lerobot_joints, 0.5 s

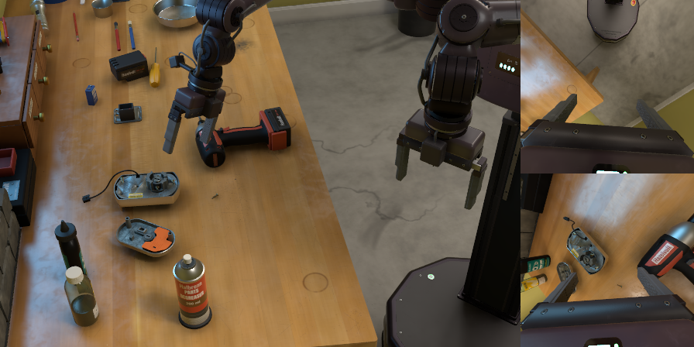R joints 74 86 -70 88 -70 -8 2, 511 -557 109, 39 -11 -91, -92 1 -40, 110. L joints 132 0 -117 74 -78 47 159, 512 -13 266, 0 0 -100, 0 100 0, 110. Torso joints 759. Camera 1370 293 1070, -59 -46 -66, -59 81 -3
{"right_j1.pos": 73.9, "right_j2.pos": 86.0, "right_j3.pos": -70.4, "right_j4.pos": 88.1, "right_j5.pos": -70.1, "right_j6.pos": -8.3, "right_j7.pos": 1.8, "right_grip.pos": 100, "left_j1.pos": 131.9, "left_j2.pos": 0.3, "left_j3.pos": -117.4, "left_j4.pos": 74.0, "left_j5.pos": -77.7, "left_j6.pos": 47.3, "left_j7.pos": 158.5, "left_grip.pos": 100, "t1.pos": 759.1}

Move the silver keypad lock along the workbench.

{"right_j1.pos": 91.0, "right_j2.pos": 74.3, "right_j3.pos": -91.0, "right_j4.pos": 80.7, "right_j5.pos": -69.2, "right_j6.pos": -21.7, "right_j7.pos": -25.5, "right_grip.pos": 100, "left_j1.pos": 132.1, "left_j2.pos": 0.2, "left_j3.pos": -117.4, "left_j4.pos": 74.0, "left_j5.pos": -77.8, "left_j6.pos": 47.4, "left_j7.pos": 158.5, "left_grip.pos": 100, "t1.pos": 758.4}
